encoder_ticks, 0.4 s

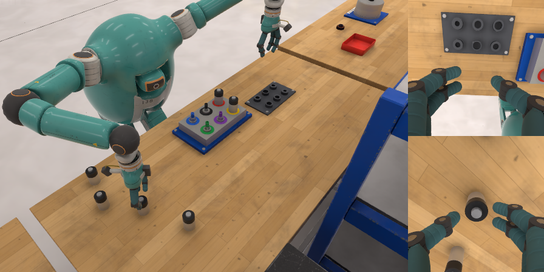R joints 115 85 -90 91 105 -85 -107, 532 -364 939, -1 0 -100, -73 69 1, 44, tips 0 -31 146, 12 31 147, -12 30 147. L joints 132 101 -85 108 -67 104 -52, 419 374 1071, -1 0 -100, 3 -100 0, 40, tips 0 29 145, 12 -28 147, -12 -27 146. Torso joints 407. Base. Camera 1052 -603 1700, -52 50 -70, 71 71 -2
3360,3012,1026,3085,3245,1081,835,44,0,-31,146,12,31,147,-12,30,147,3544,3198,1085,3273,1291,3228,1460,40,0,29,145,12,-28,147,-12,-27,146,407,0,0,2048

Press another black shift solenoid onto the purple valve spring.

3325,3007,1031,3091,3230,1112,839,39,0,-29,146,12,28,147,-12,29,147,3545,3198,1085,3273,1291,3228,1460,40,0,29,145,12,-28,147,-12,-27,146,407,0,0,2048
